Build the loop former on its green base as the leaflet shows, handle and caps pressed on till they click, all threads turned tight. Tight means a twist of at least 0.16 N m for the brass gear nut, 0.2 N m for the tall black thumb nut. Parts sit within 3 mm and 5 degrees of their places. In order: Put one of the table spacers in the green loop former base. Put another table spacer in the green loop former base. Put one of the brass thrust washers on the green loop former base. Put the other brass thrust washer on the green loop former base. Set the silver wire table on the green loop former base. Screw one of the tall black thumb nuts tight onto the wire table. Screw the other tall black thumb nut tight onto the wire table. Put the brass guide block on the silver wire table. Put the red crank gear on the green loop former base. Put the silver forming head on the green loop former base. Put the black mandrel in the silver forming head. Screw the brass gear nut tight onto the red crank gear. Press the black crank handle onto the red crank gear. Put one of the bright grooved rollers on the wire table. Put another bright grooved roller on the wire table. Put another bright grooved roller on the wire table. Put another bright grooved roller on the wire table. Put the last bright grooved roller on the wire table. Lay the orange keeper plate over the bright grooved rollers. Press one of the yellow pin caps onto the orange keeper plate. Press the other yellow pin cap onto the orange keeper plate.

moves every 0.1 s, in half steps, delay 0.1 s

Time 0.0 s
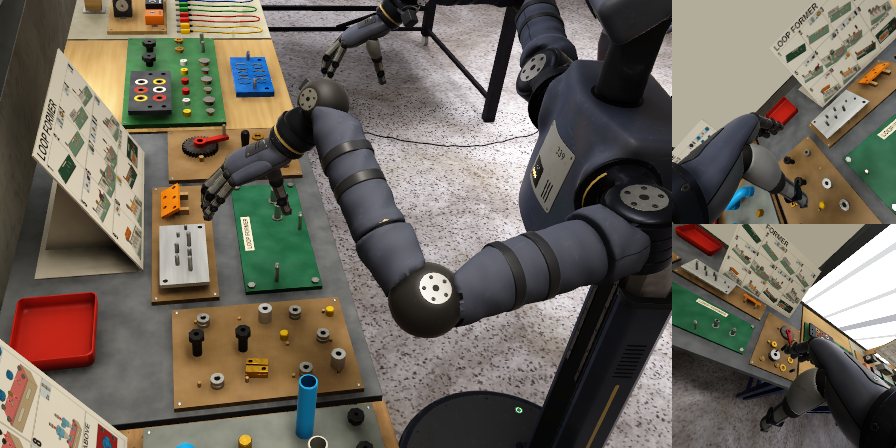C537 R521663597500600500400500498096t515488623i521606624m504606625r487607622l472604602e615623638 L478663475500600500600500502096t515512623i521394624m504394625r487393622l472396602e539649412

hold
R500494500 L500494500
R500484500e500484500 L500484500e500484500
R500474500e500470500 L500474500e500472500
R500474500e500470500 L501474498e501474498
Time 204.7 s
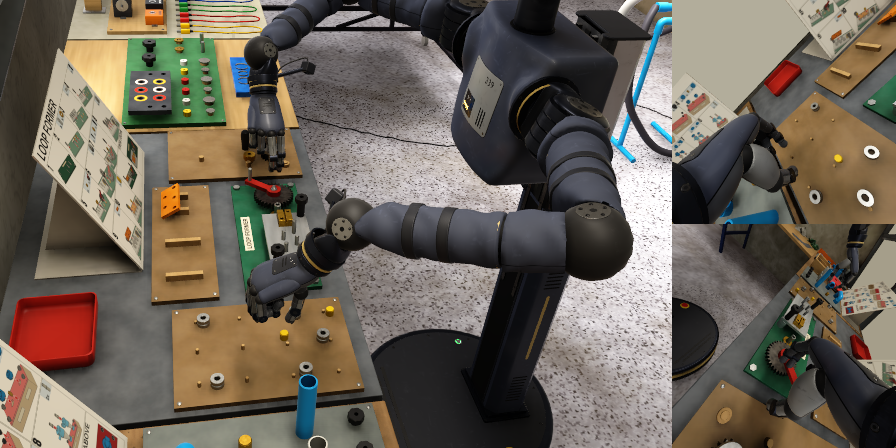C537 R480705581499600500530500405058t515510624i523584625m507583625r490540566l479539560e516635663 L490694447500600500600500502019t515477624i515429626m506456574r490459566l478461560e587626418

R493502558500414500500e475506467
R493502558503414499500
R493500558503416499500
R493502558502416501500
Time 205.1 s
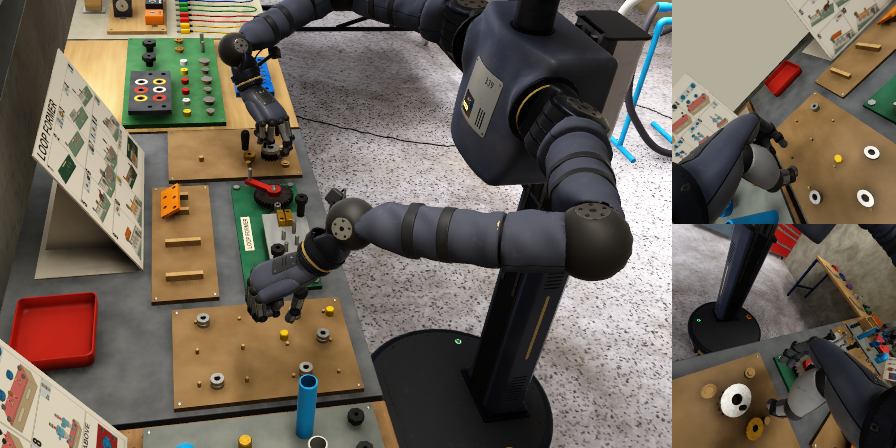C537 R478705594500600499584499446058t515510624i523584625m507583625r490540566l479539560e511637656 L490694447500600500600500502019t515477624i515429626m506456574r490459566l478461560e587627418

R494506554502422501500e480492470
R495506548504432502500
R495508537504446502500
R497512527504460502500
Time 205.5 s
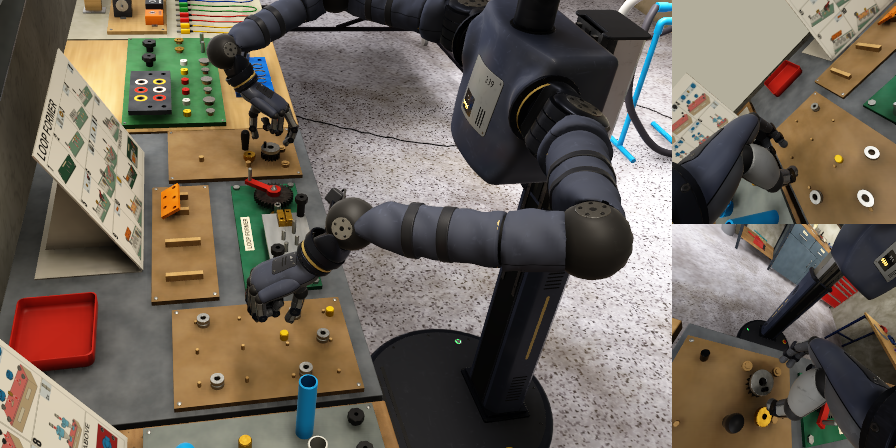C537 R477705604500600498599500488058t515510624i523584625m507583625r490540566l479539560e508636652 L490694447500600500600500502019t515477624i515429626m506456574r490459566l478461560e587626418

R497510516502476501500
hold
R499502502
hold
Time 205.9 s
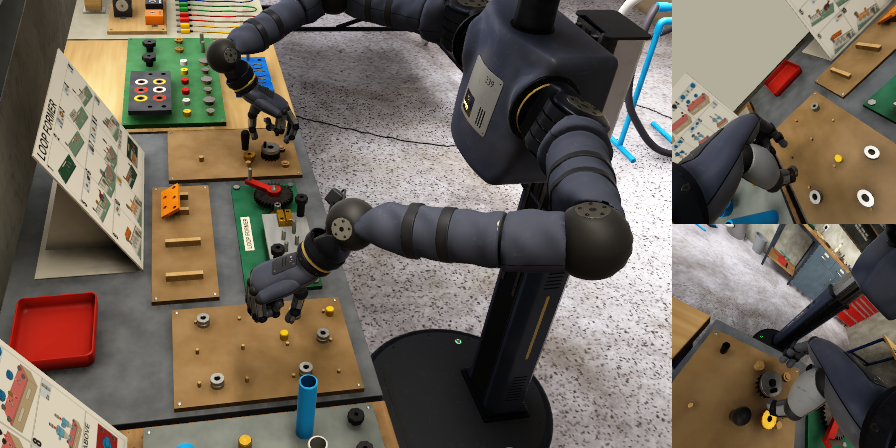C537 R477707606500600499600500503058t515510624i523584625m507583625r490540566l479539560e507637651 L490694447501600500600499502019t515477624i515429626m506456574r490459566l478461560e587626418

hold
R500494500502488501500
R500484500500472500500
R500490500500466500500
R500506500500468500500
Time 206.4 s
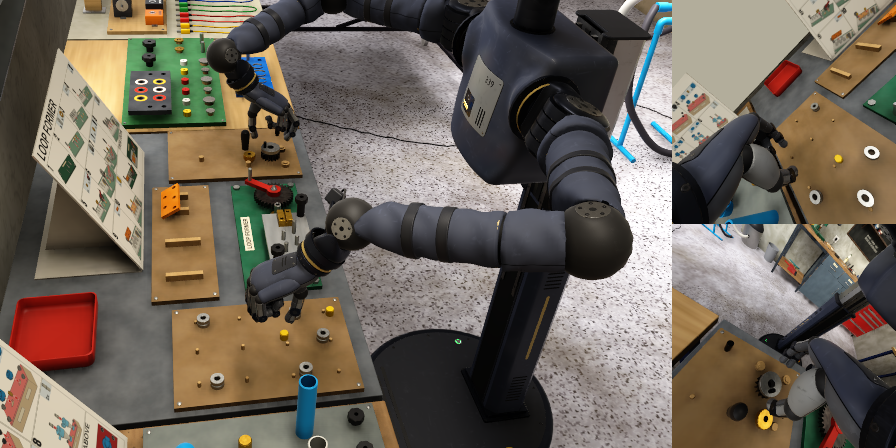C537 R477705607500600499599500516058t515510624i523584625m507583625r490540566l479539560e507636650 L490694447501600500600499502019t515477624i515429626m506456574r490459566l478461560e587626418

R502514501500476500500
hold
hold
hold
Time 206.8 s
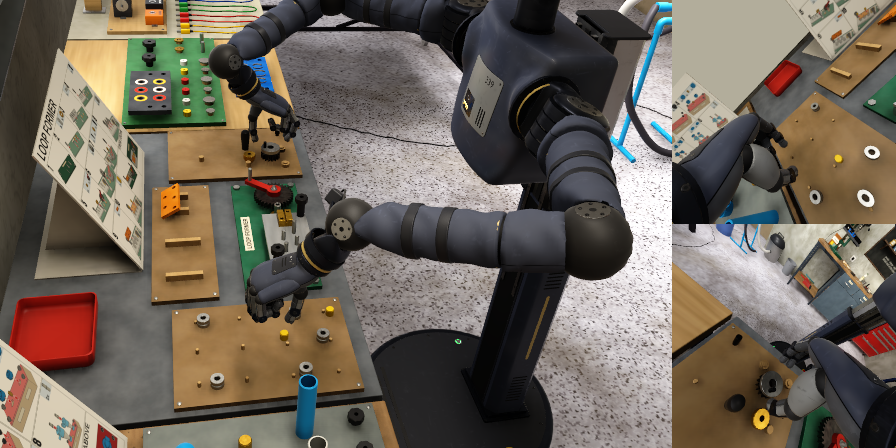C537 R477707607500600499596500529058t515510624i523584625m507583625r490540566l479539560e506637648 L490694447501600500600499502019t515477624i515429626m506456574r490459566l478461560e587626418

R500490500502518501500
R500484500502534501500e504490511
R500496500500536500500
R500510500498530499500
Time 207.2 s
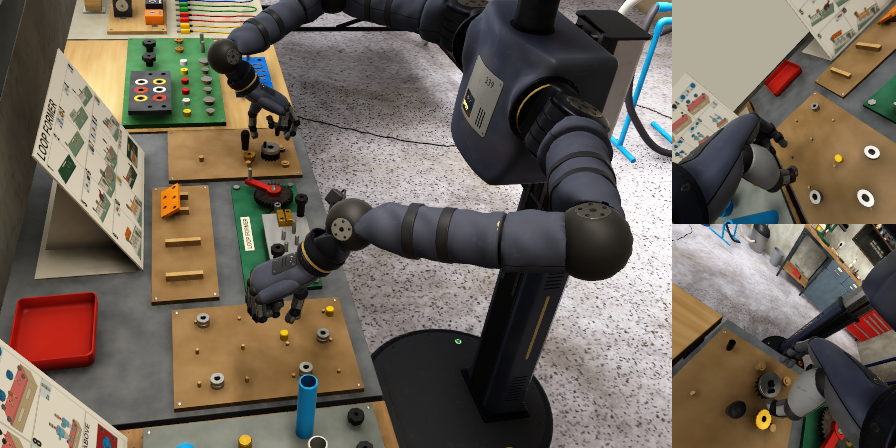C537 R477705607499600500599500514058t515510624i523584625m507583625r490540566l479539560e506636650 L490694447501600500600499502019t515477624i515429626m506456574r490459566l478461560e587626418

R499512502500518500500
R499506502500506500500
hold
hold
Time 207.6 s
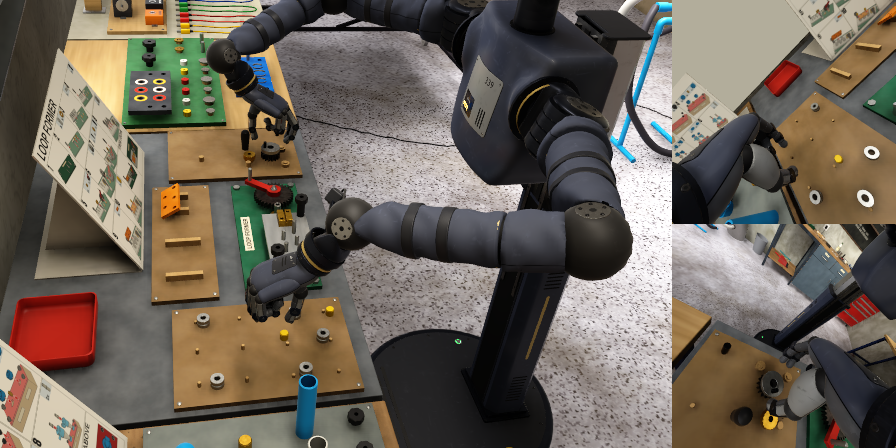C537 R477707607500600500600500503058t515510624i523584625m507583625r490540566l479539560e507637651 L490694447500600500600500502019t515477624i515429626m506456574r490459566l478461560e587626418

R500488500500482500500
R500482500500466500500
R501494498500464500500
R501512498500470500500
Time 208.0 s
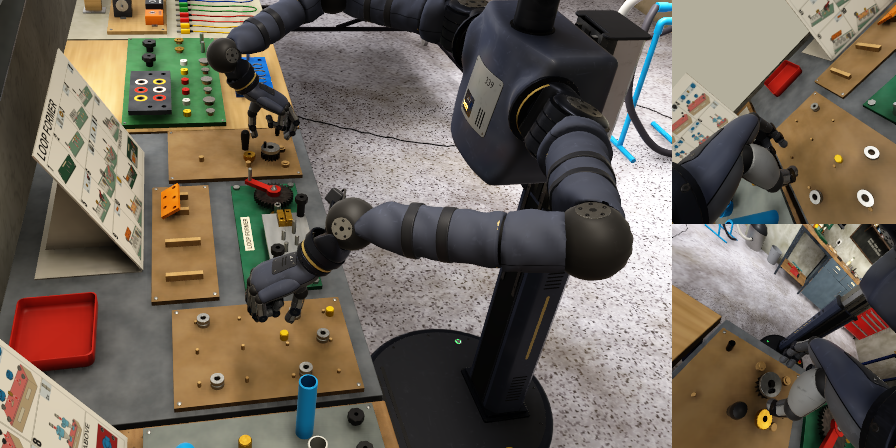C537 R477705607500600500598500518058t515510624i523584625m507583625r490540566l479539560e507636650 L490694447500600500600500502019t515477624i515429626m506456574r490459566l478461560e587626418

R500514500500482500500
hold
hold
hold
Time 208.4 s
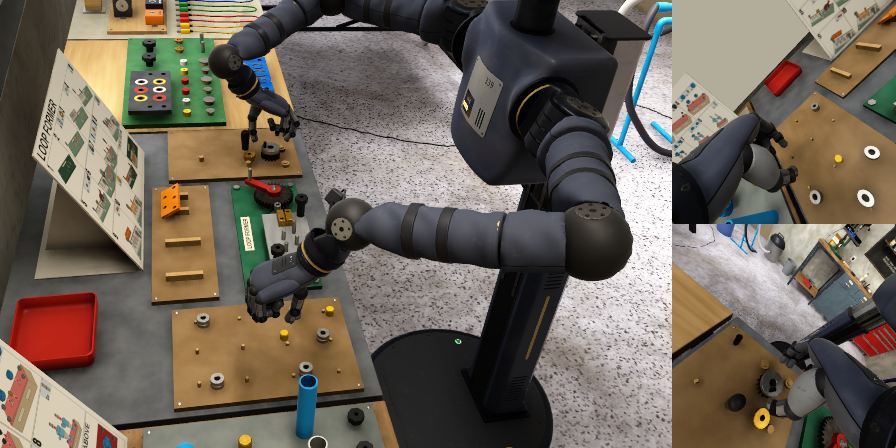C537 R477707607500600499596500529058t515510624i523584625m507583625r490540566l479539560e506637648 L490694447501600500600499502019t515477624i515429626m506456574r490459566l478461560e587626418

R503490499500518500500
R500484500500534500500e507490514
R499496502500538500500
R499512502500530500500
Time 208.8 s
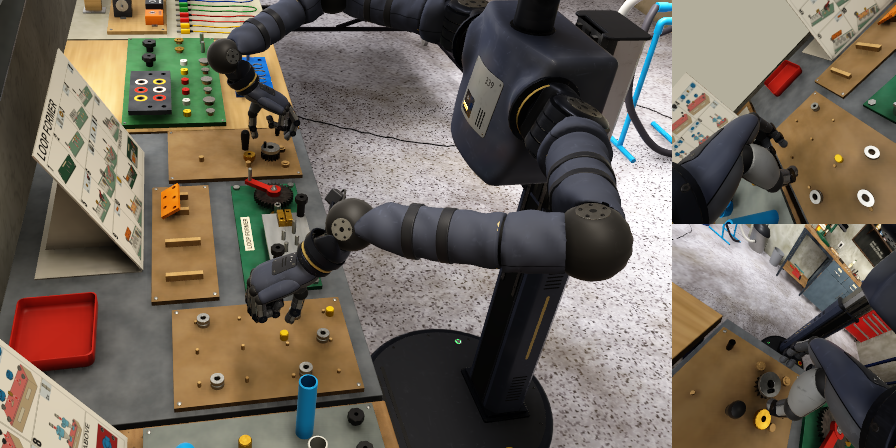C537 R477705607500600500599500514058t515510624i523584625m507583625r490540566l479539560e507636650 L490694447501600500600499502019t515477624i515429626m506456574r490459566l478461560e587626418

R502514501500518500500
R500504500500506500500
hold
hold
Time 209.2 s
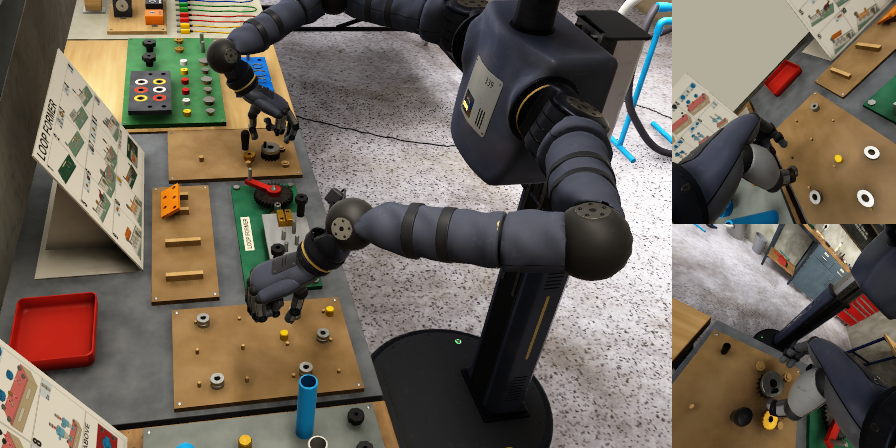C537 R477707607500600500600500503058t515510624i523584625m507583625r490540566l479539560e507637651 L490694447501600500600499502019t515477624i515429626m506456574r490459566l478461560e587626418

R500490500500482500500
R500484500500466500500
R501494498500464500500
R501510498500470500500
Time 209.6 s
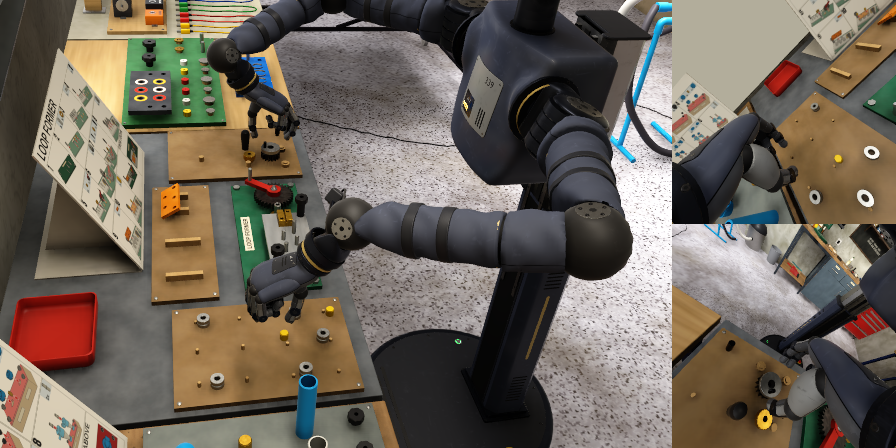C537 R477705607500600500598500518058t515510624i523584625m507583625r490540566l479539560e507636650 L490694447501600500600499502019t515477624i515429626m506456574r490459566l478461560e587626418

R500514500500482500500
hold
hold
hold
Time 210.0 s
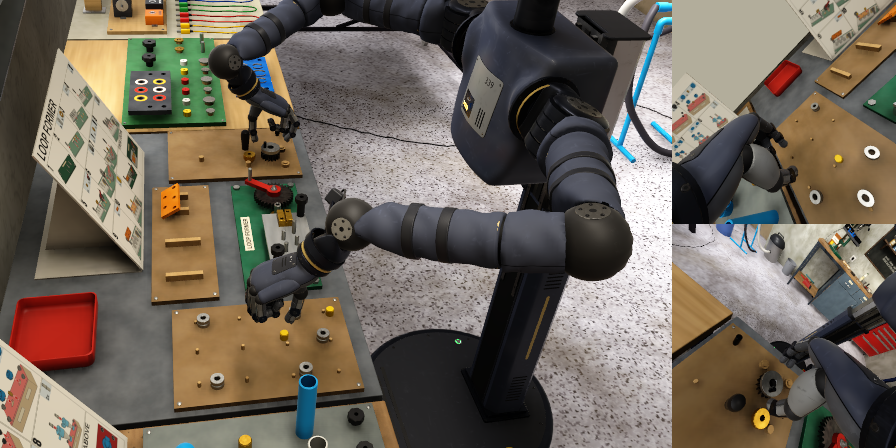C537 R477707607500600499596500529058t515510624i523584625m507583625r490540566l479539560e506637648 L490694447501600500600499502019t515477624i515429626m506456574r490459566l478461560e587626418

R501502498500510500500
R501504498502520501500e501498503
R502508501503524499500
R502512501501524498500
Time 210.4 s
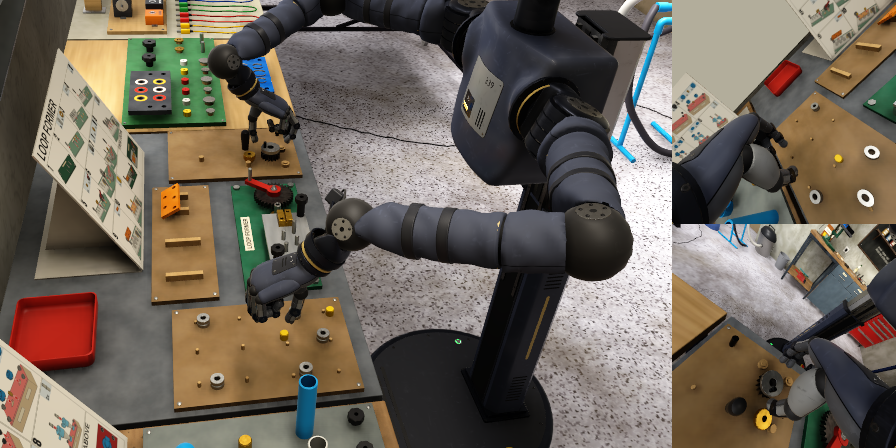C537 R477708606500600500598500520058t515510624i523584625m507583625r490540566l479539560e506637649 L490694447501600500600499502019t515477624i515429626m506456574r490459566l478461560e587627418

R500518500500516500500
R500524500
R500524500
R500520500
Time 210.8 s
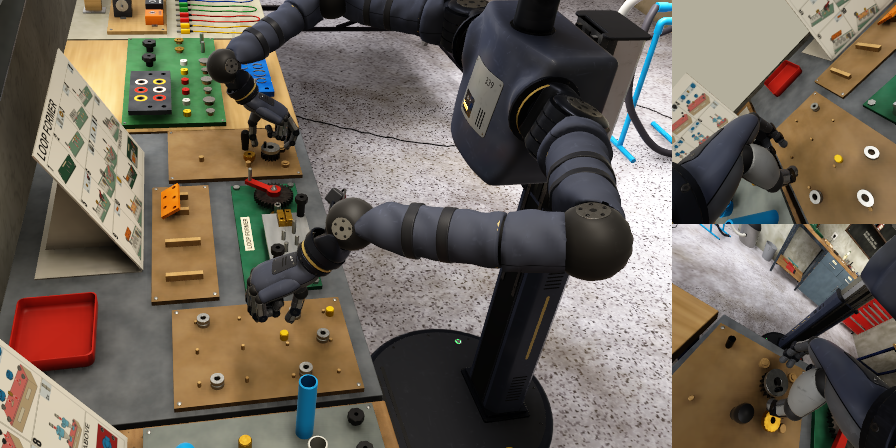C537 R477712606500600501599500511058t515510624i523584625m507583625r490540566l479539560e506639649 L490694447500600500600500502019t515477624i515429626m506456574r490459566l478461560e587627418

R500512500
hold
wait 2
Rt500505500i500495500m500495500
hold
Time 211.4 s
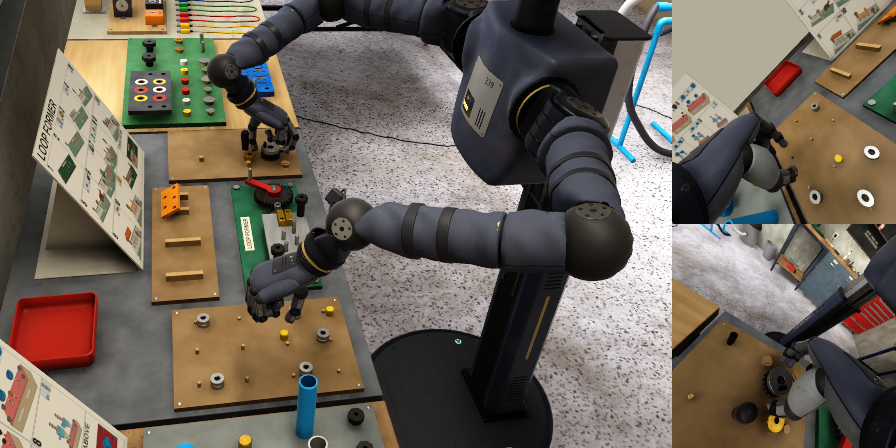C537 R477714606500600501599500511058t515510624i523584625m507583625r490540566l479539560e506640648 L490694447500600500600500502019t515477624i515429626m506456574r490459566l478461560e587627418

Rt500505500i500495500m500495500
Rt500504500i500495500m500495500
Rt500504500i500495500m500495500
Rt500504500i500495500m500495500
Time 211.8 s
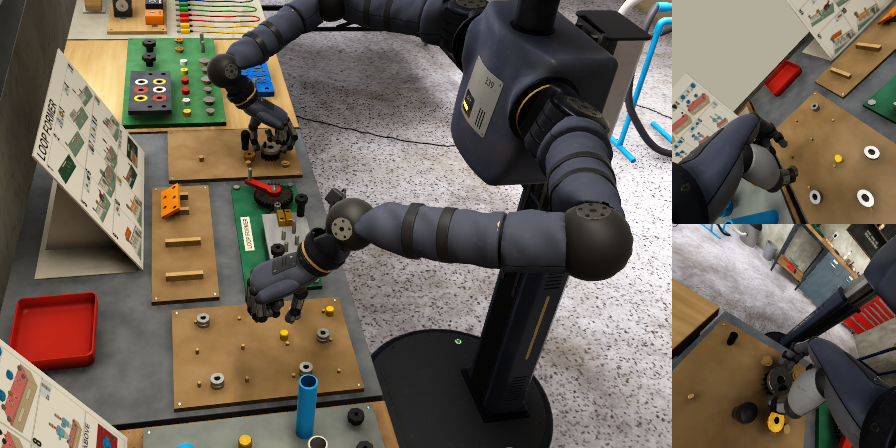C537 R477714606500600501599500511047t515515624i523578625m507577625r490540566l479539560e506640649 L490694447501600500600500502019t515477624i515429626m506456574r490459566l478461560e587627418

Rt500504500i500495500m500495500
Rt500499500i500495500m500495500
Rt500501500i500499500m500499500
Rt500508499i500498499m500497499r500500499l500500499
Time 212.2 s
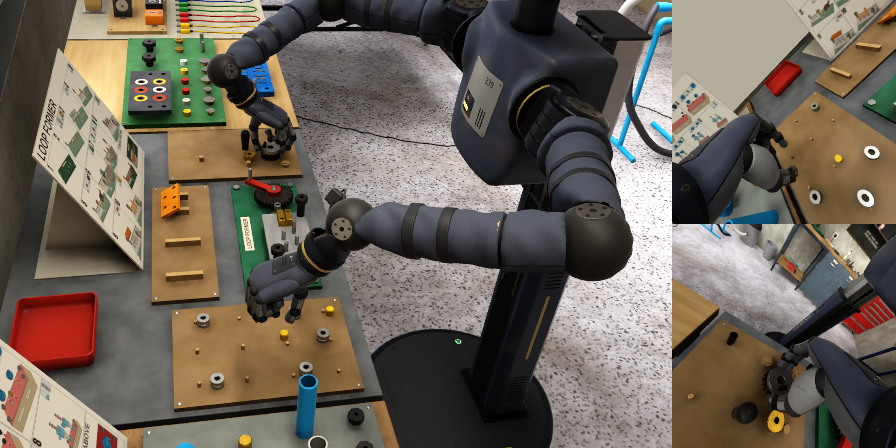C537 R477714606500600501599500511039t515518625i524572626m507572626r490540566l479539560e506640649 L490694447500600500600500502019t515477624i515429626m506456574r490459566l478461560e587627418

R500500500t501516497i500496499m500495498r500500497l500500497
Rt501520496i499493498m499493497l501500497
R503488499500502500500t501518496i499492498m499492497r500500497
R503468499498502499500i499491498m500491497r500500497l501501497
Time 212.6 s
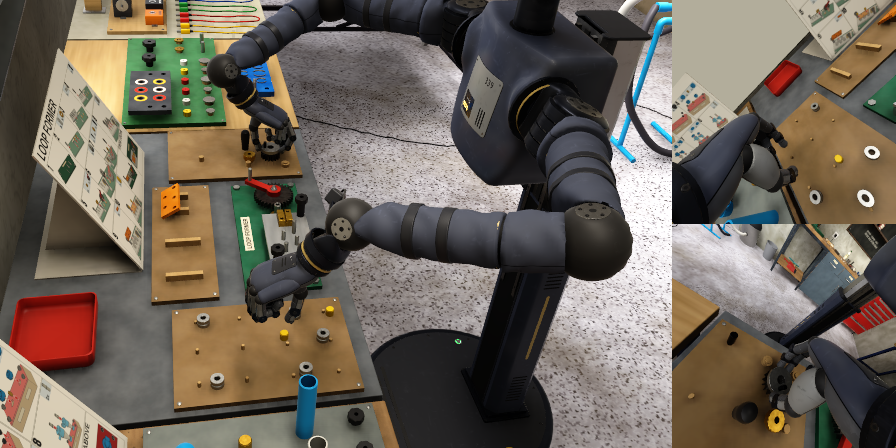C537 R477714606500600501599500511037t515520624i524572625m506572625r490540563l479539557e506640649 L490694447501600500600499502019t515477624i515429626m506456574r490459566l478461560e587627418

R502450490497516501500e505478513
R504442476499540502500r500500497l500500498e508474517
R506450461500564500500r500501497l500500498e509480519
R506464450498580499500e515488526
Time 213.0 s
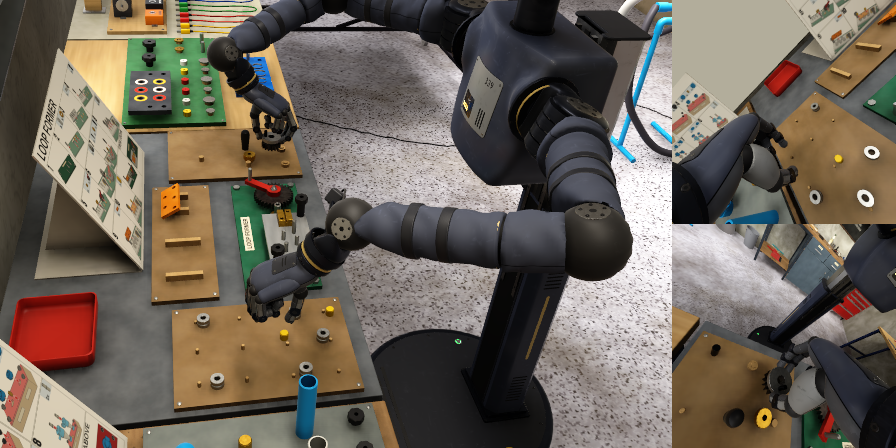C537 R477704603499600500600501491036t515520624i524571625m507572625r490540560l479539554e507637651 L490693447500600500600500502019t515477624i515429626m506456574r490459566l478461560e587627418

R508480445500590500500e521500533
R509488443500594500500r500501498l500501498e527500540
R509494443498594499500e528500540
R509498443498594499500e530496541
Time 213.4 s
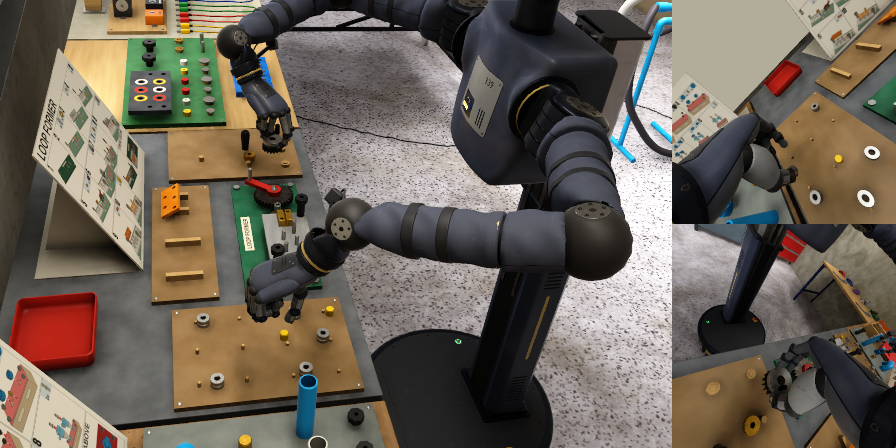C537 R479700590500600501567501426036t515520624i524571625m507572625r490541557l479540552e513635659 L490694447501600500600499502019t515477624i515429626m506456574r490459566l478461560e587626418

R509498443498594499500r499501499l500501499e530492537
R509498443497592501500e525484528
R508498447499586502500e516476518
R508500456499572502500e507468505
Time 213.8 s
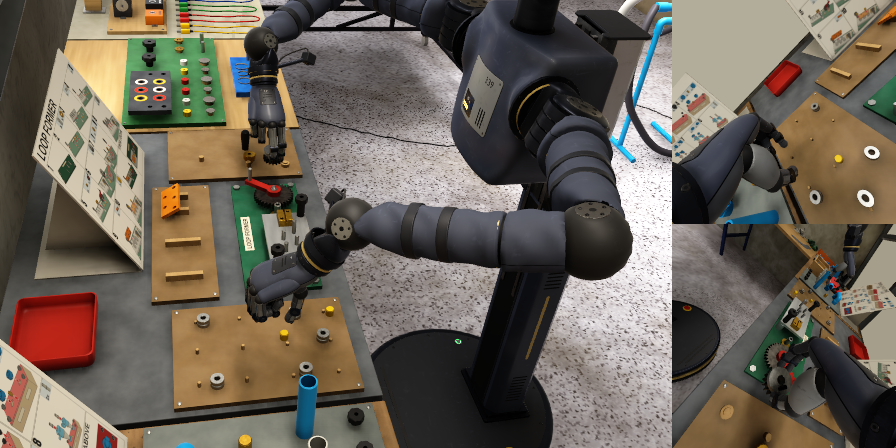C537 R481700578501600501507501400036t515520624i524571625m507572625r490542556l478541551e518632665 L490694447501600500600499502019t515477624i515429626m506456574r490459566l478461560e587626418

R506498461499562502500e501462498
R507498464499556502500e495470491
R507498464497554501500e490488487
R508498466498554499500e489514489
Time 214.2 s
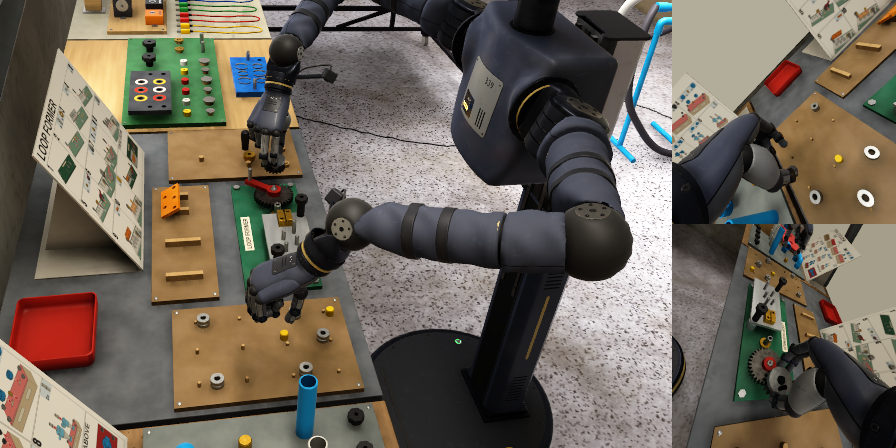C537 R482700571500600501470501405036t515520624i524571625m507572625r490542556l478541551e517626664 L490694447500600500600500502019t515477624i515429626m506456574r490459566l478461560e587627418

R506498466500554500500e484532482
R505500463500562500500e477544477
R506498455499574502500t502518496r500501499
R507500449499582502500
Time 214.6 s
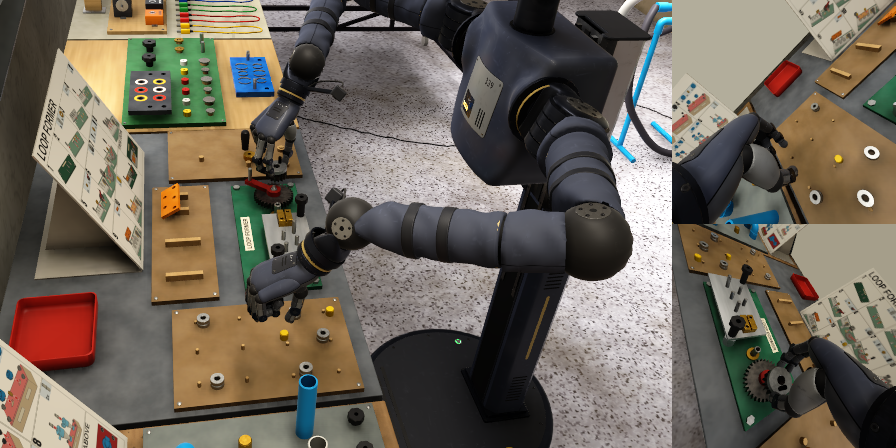C537 R483700564501600500433501426036t515520624i524571625m507572625r490542556l478541551e514632660 L490693447500600500600500502019t515477624i515429626m506456574r490459566l478461560e587627418

R507500444499588502500
R506500446500588500500e444520378
R506504450500580500500e454516380
R506506461502566501500
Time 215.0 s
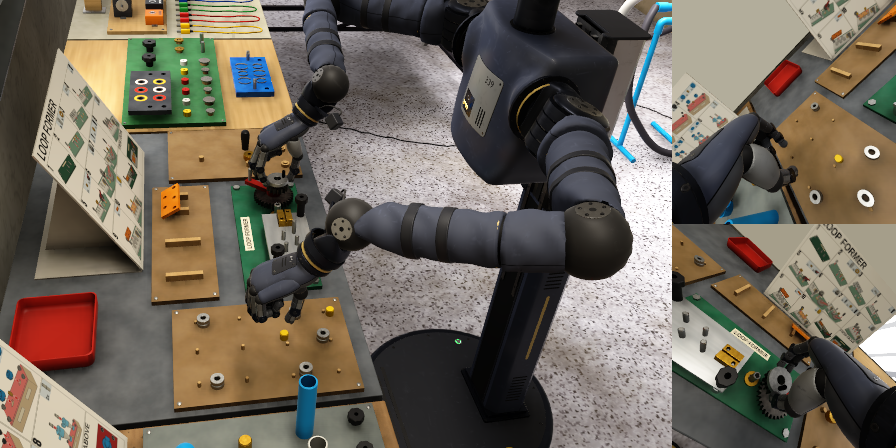C537 R484700552500600499402500479036t516520624i524571625m507572625r490543556l478541551e502638641 L490694447501600500600499502019t515477624i515429626m506456574r490459566l478461560e587626418

R506510472502548501500
R504510485500532500500
R502504494
hold
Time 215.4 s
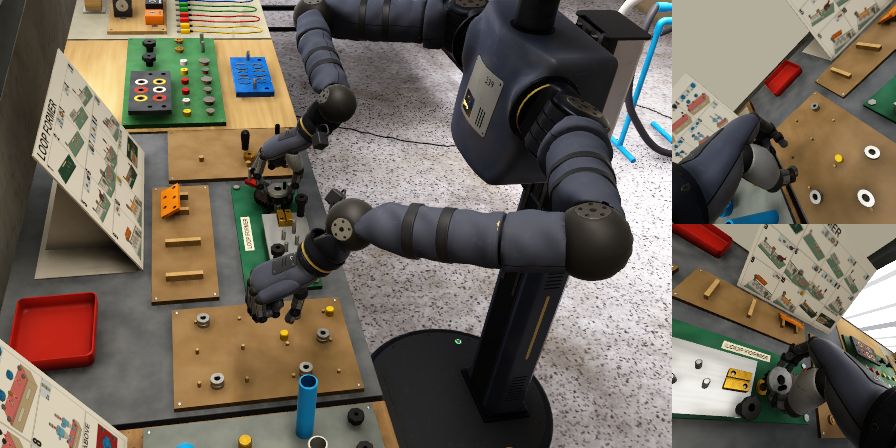C537 R485702547500600499401500511036t516520624i524571625m507572625r490543556l478541551e498642624 L490694447501600500600499502019t515477624i515429626m506456574r490459566l478461560e587626418

hold
R500500500
hold
R501504498503498499500
R500506500
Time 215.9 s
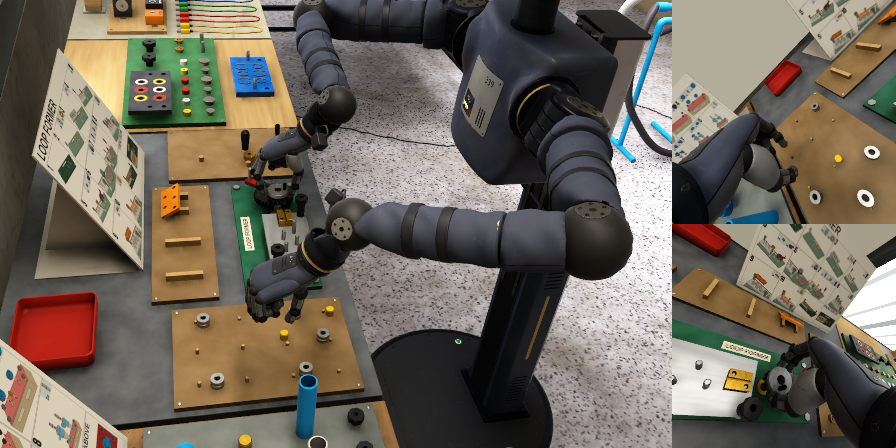C537 R485703547500600499401500511036t516520624i524571625m507572625r490543556l478541551e498642624 L490694447501600500600499502019t515477624i515429626m506456574r490459566l478461560e587626418

R500508500
R502506501
R502506501
R502504501
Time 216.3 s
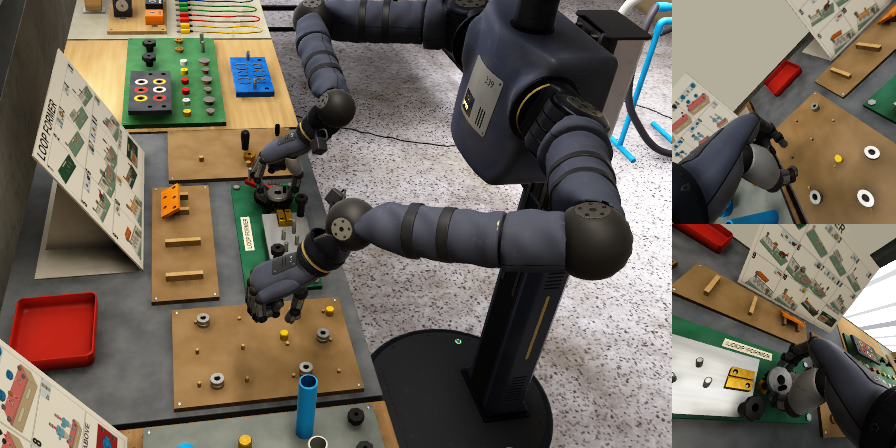C537 R485704547500600500400500510036t516520624i524571625m507572625r490543556l478541551e498643623 L490694447501600500600499502019t515477624i515429626m506456574r490459566l478461560e587626418

R500504500
R500506500
R500506500
R500506500
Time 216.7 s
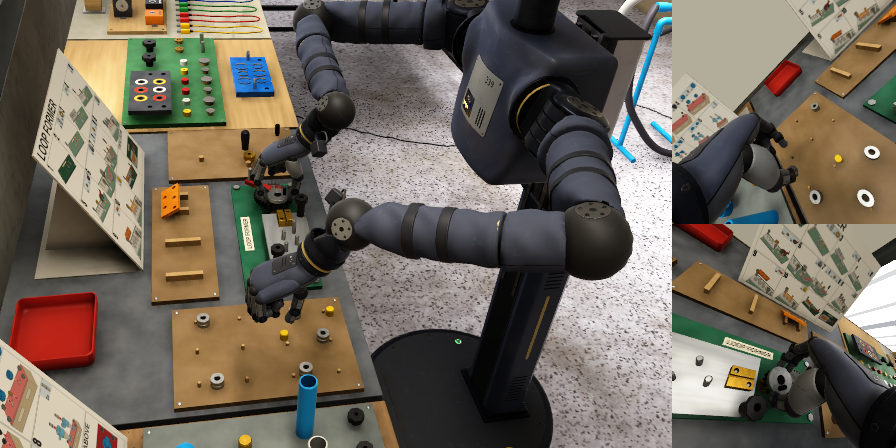C537 R485706547500600500400500510036t516520624i524571625m507572625r490543556l478541551e498644623 L490694447501600500600499502019t515477624i515429626m506456574r490459566l478461560e587626418

R501508498
R502510501
R502510501
R500510500
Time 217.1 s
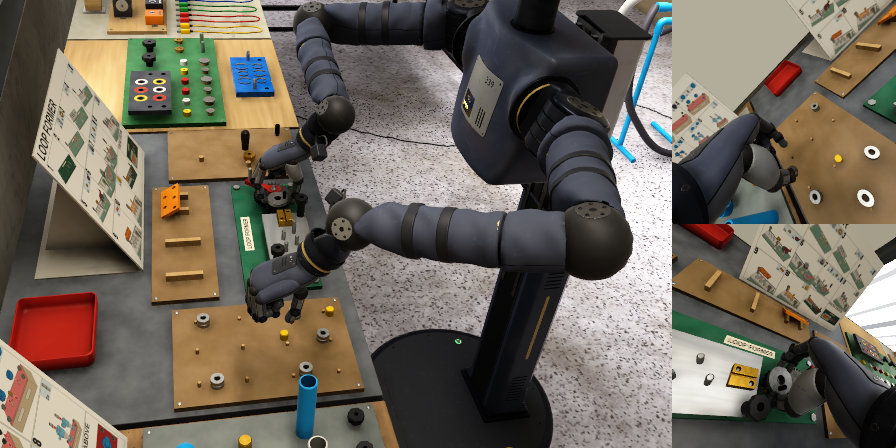C537 R485708547500600500400500510036t516520624i524571625m507572625r490543556l478541551e498645623 L490694447501600500600499502019t515477624i515429626m506456574r490459566l478461560e587626418

R500510500
R500510500
R500510500e499498497
R500508500
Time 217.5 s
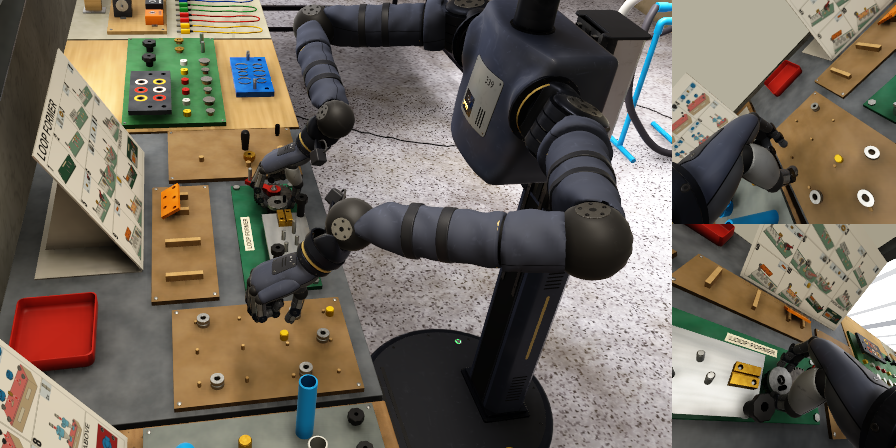C537 R485711546500600500400500510036t516520624i524571625m507572625r490543556l478541551e498647623 L490694447501600500600499502019t515477624i515429626m506456574r490459566l478461560e587626418

R500506500
R500504500
hold
hold
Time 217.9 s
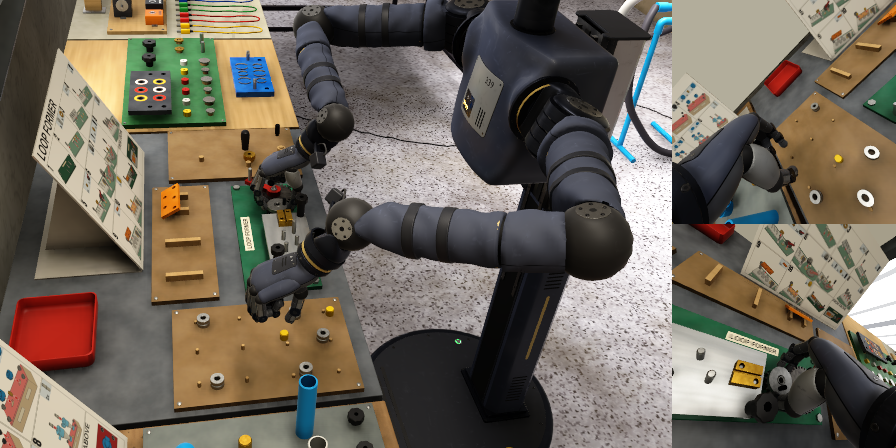C537 R485712546500600500400500510036t516520624i524571625m507572625r490543556l478541551e498647622 L490694447500600500600500502019t515477624i515429626m506456574r490459566l478461560e587626418

R500500500500492500500
R500500500500484500500
R500500500500480500500
R500500500500480500500
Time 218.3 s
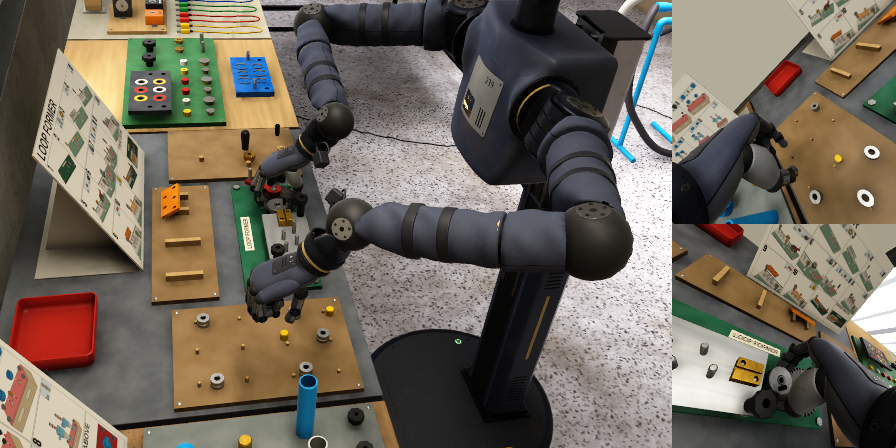C537 R485712546500600500400500502036t516520624i524571625m507572625r490543556l478541551e498646624 L490694447500600500600500502019t515477624i515429626m506456574r490459566l478461560e587626418

hold
R500500500500496500500
hold
hold
Rt500509499i499495499m500495499
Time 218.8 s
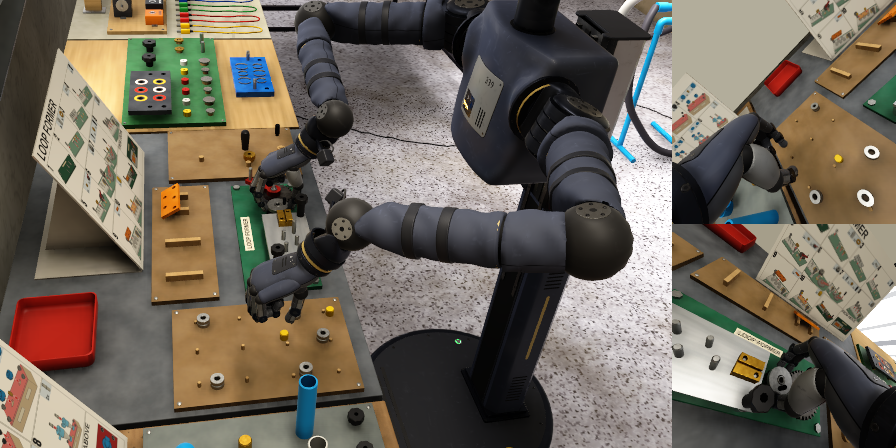C537 R485712546500600500400500495036t516520624i524571625m507572625r490543556l478541551e498646626 L490694447500600500600500502019t515477624i515429626m506456574r490459566l478461560e587626418

Rt500499500i500499500m500499500
Rt500499500i500502500m500502500
Rt500498500i500503500m500503500
Rt500497500i500504500m500504500
Rt500495500i500506500m500506500r500499502l500499501
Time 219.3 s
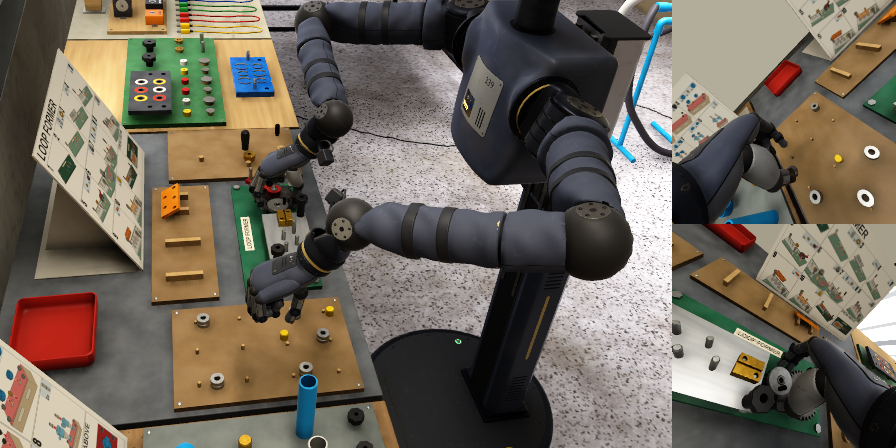C537 R485712546500600500400500495042t516517624i524574625m507574625r490543556l478541551e498646626 L490694447501600500600500502019t515477624i515429626m506456574r490459566l478461560e587626418

Ri500505500m500505500r501497503l501497503
Rt499498500i500504500m500504500r500498506l501498505
Rr500499504
hold
